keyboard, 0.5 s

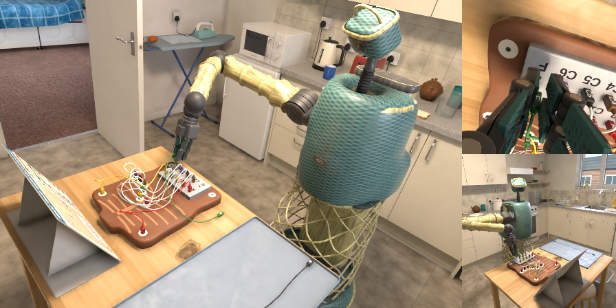R -122 730 1162, -19 96 -21, 74 0 -68, 11. Base. Camera 846, 6 51 86, 99 -12 0

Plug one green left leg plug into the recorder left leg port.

> d1 f32 w2 x5
